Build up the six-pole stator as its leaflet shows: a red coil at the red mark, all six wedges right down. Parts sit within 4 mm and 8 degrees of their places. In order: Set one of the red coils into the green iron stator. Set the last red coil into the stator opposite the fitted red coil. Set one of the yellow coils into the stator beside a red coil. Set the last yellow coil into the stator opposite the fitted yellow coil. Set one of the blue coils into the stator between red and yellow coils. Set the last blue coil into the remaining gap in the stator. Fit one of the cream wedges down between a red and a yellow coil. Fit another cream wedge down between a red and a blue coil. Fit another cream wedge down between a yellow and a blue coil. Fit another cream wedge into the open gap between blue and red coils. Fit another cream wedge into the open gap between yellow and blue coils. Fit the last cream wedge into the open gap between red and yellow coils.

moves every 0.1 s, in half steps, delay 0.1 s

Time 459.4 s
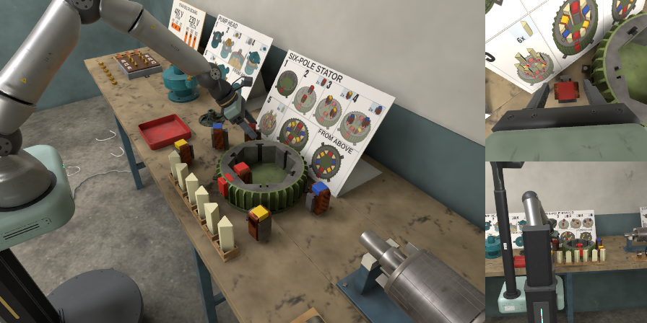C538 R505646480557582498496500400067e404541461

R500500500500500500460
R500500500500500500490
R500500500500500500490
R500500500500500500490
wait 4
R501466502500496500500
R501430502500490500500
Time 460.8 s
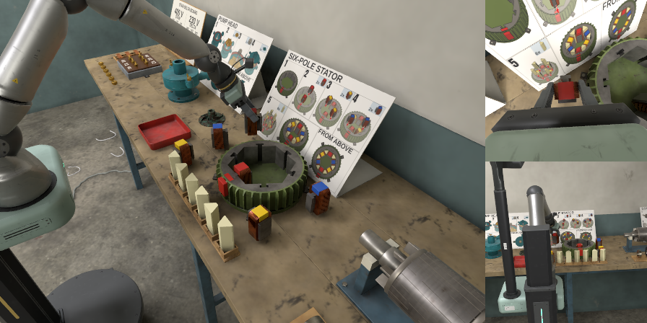C538 R506629479556583505508501400048e402531448

R541460423499470498500
R542482417502470499500
R545490410502472499500e541514384
R543494411500472497500e539524385
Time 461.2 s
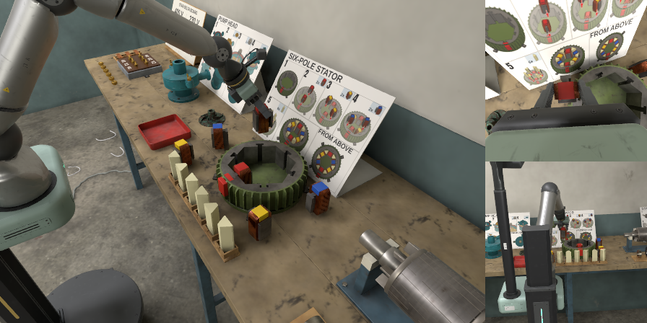C538 R514621464553583517530501405048e408528425

R541498413500474497500
R537506420502478499500
R523520450502486499500
R510528479
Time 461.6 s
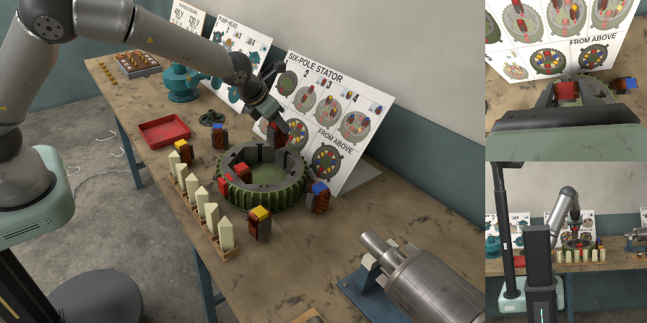C538 R523621445549582528548501412048e416535402

R500516497
R499502498
hold
hold
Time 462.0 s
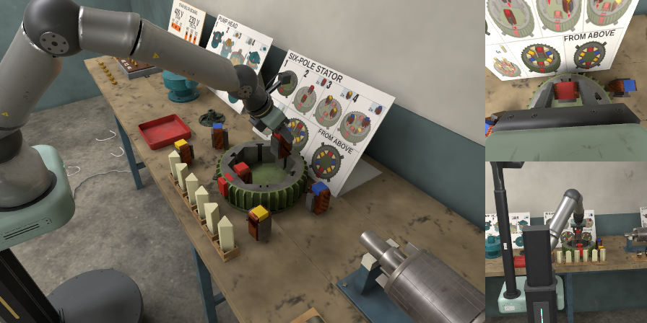C538 R524626442549582529550501413048e418538399

R498502501499498498500
R499508498
R499514498
R499514498
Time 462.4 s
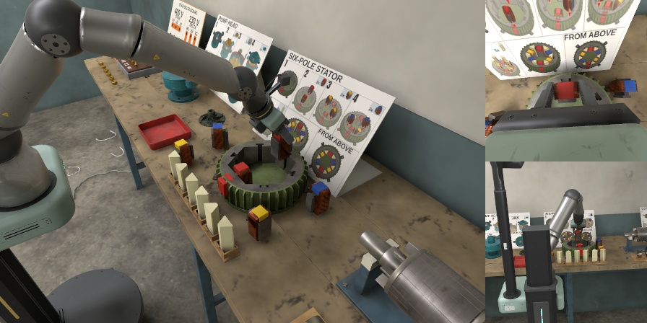C538 R524628442549582529551500414048e419538399

R498516501502500499500
R498516501
hold
hold
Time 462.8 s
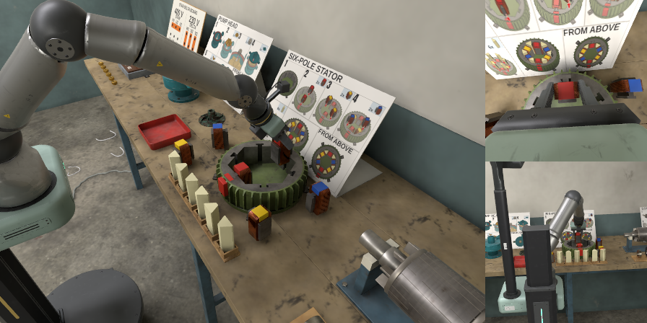C538 R525632442550582529551500414048e421540399

R497494500
hold
R500500500
R500518500
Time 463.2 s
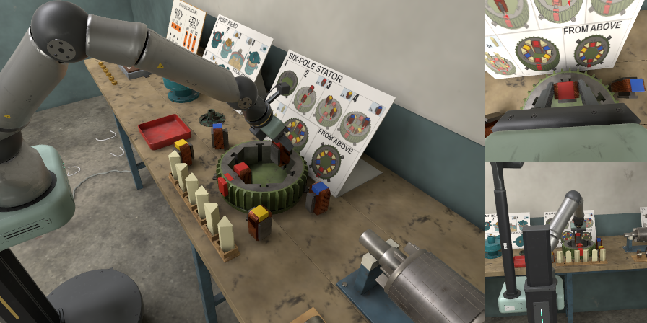C538 R524633442550582529551500414048e421540399

R497540500
R498542501
R500532500
R499516498
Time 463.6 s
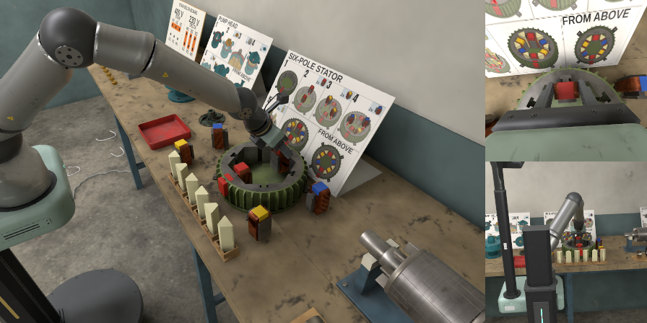C538 R525640442550582529551500414048e423544399

R500510500500500500510
hold
hold
hold
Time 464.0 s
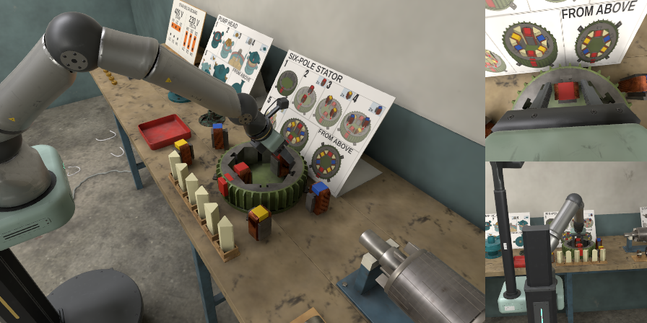C538 R525643442550582529551500414058e425545399

hold
hold
R497466500498498501500
R490434502496492501500
R455438509488474504500
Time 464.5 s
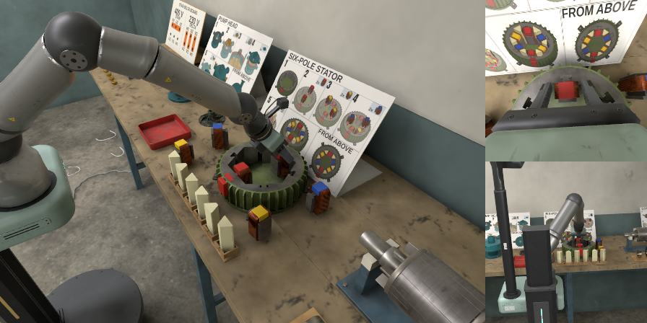C538 R525641442549582529551500414058e424544399

R421464519480456509492
R404484523476444512500
R401496525478440510500
R404502523482438510500
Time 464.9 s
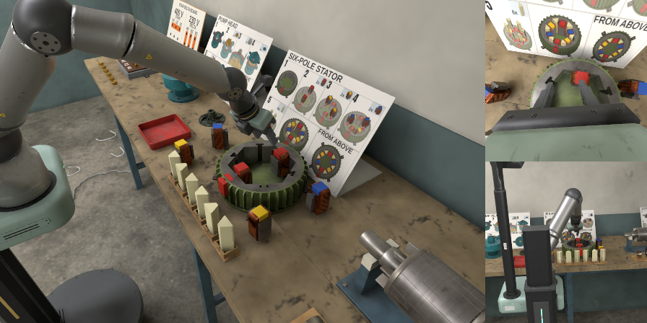C538 R510631446536588531574492433050e416536396

R406504522485438510500
R407504521488438511500
R408502522492436510500
R408502522497436509500
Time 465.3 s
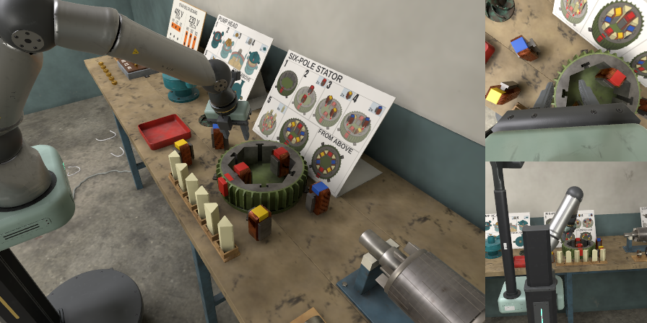C538 R489631450515594532597492475050e411533391

R406502522500436510500e500510468
R404500523502436510500e502512467
R402502524507436510500e501514470
R400506524509438509500e504518471
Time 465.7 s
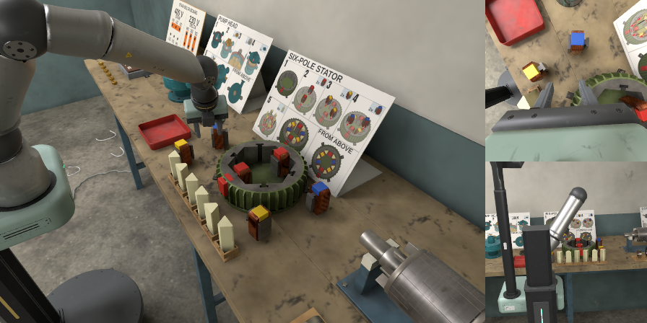C538 R468631455493594533597499524050e410534385

R404512523510444508500e508520473
R435524516509462506500e516524481
R469532507506482505500e520524491
R490524502502494503500
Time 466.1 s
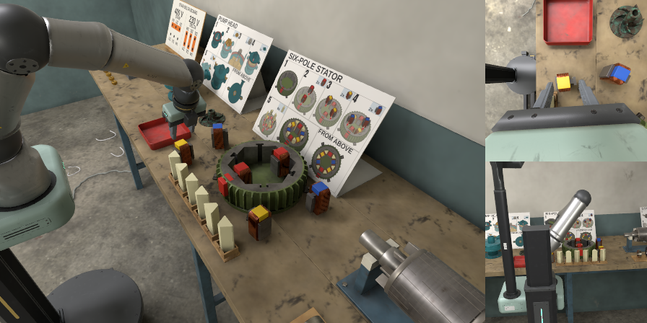C538 R450633459477592533582500558050e412538380

hold
hold
hold
R498518501
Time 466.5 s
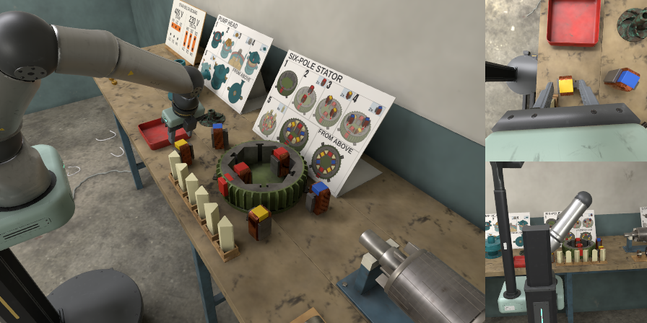C538 R448637460474591533579501562050e413540379

R498534501502498499500
R500530500
R500520500
R498512501
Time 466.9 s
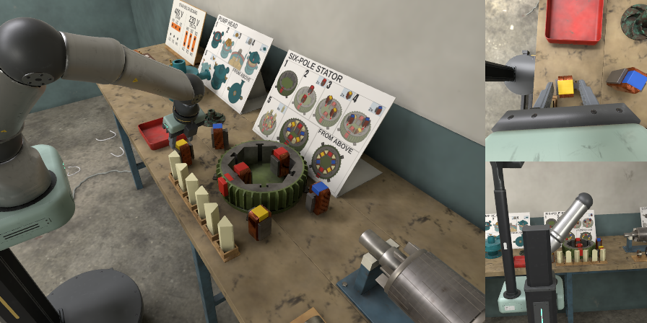C538 R448642460474591533578500562050e416542379

R500506500
hold
hold
R500500500500500500460
